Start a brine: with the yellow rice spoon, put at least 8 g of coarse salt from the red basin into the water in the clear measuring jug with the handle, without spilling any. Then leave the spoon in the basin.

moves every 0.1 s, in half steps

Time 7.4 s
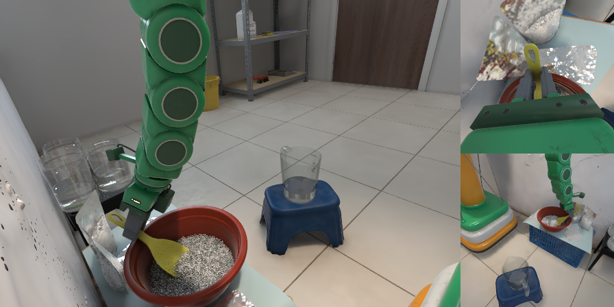C527 R442591345452588497516512598019e482465337

R518502496494498492500
R518504494493496491500
R516504495491496489500
R515504493492496486500
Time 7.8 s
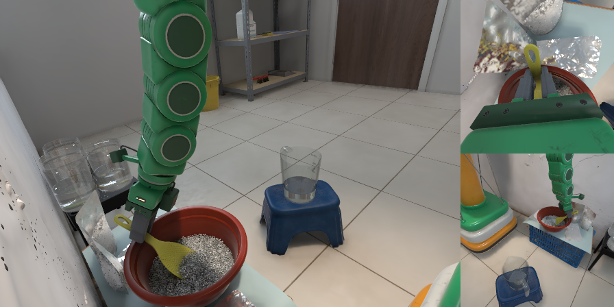C527 R445592344459591491515516598019e483464343

R512502496492498486500
R509498495492498486500e503492523
R508494497494498487500
R499492498497498487500
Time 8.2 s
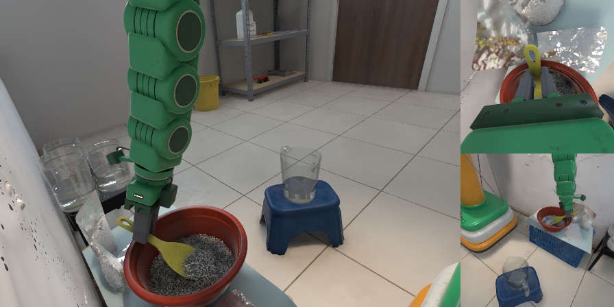C527 R447592343468594487515519597019e483463348

R499492498497498487500
R503490498496498485500
R505490496496496482500
R505488496497496480500
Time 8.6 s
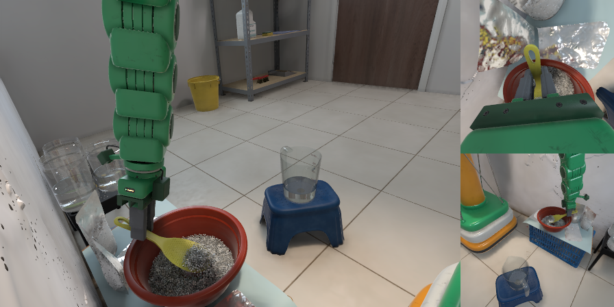C527 R447590342480596483515521597019e478460344

R506488495495496478500
R504486499495496478500
R508486497497496477500
R509484495497496477500
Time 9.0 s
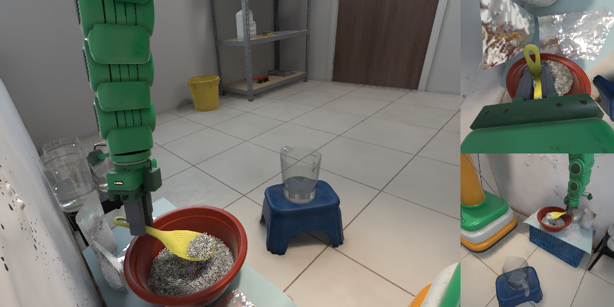C527 R448587341497598479516521596019e473460337

R509484493496496475500
R509484495496496475500e484506490
R506484495497496480500e487504503
R509488495496498482500e491504505
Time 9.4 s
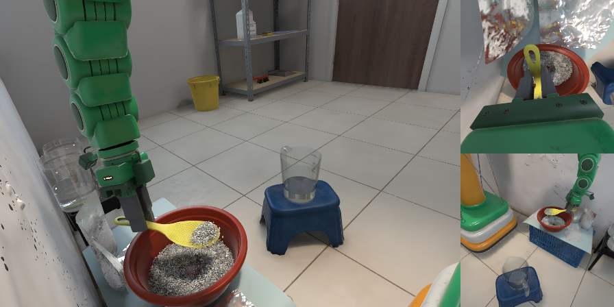C527 R451583340515596477517521596019e470460335

R508490497497498487500
R504494499498498494500
hold
R502500499499500498500
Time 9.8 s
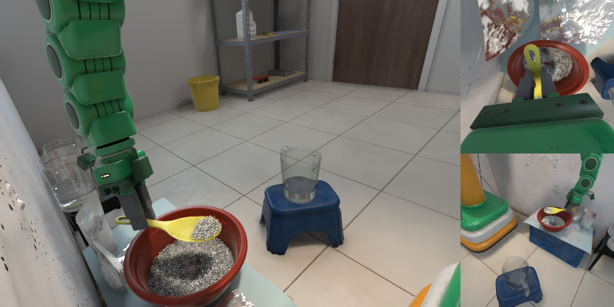C527 R452582340519595476517521596019e469461335

R502500499
hold
hold
hold
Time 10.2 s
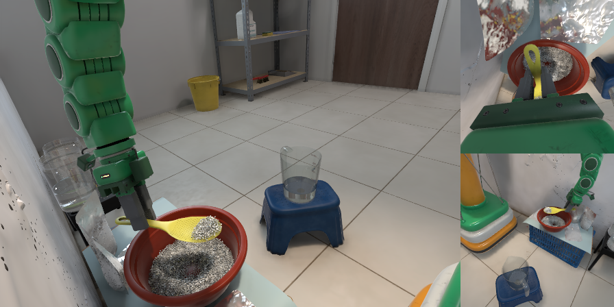C527 R452582340519595475517521596019e469461335

hold
hold
hold
hold
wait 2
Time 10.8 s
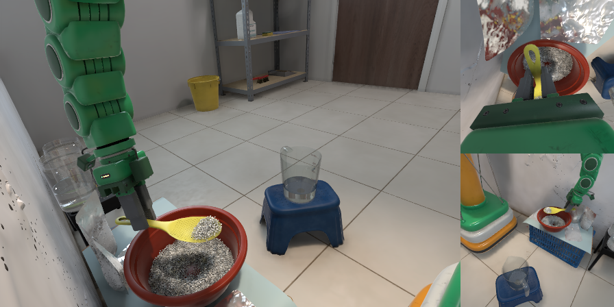C527 R452582340519595475517521596019e469461335

hold
R505500503500498500500
R510500510500496500500
R518498516500494497500
R527498522500492497500
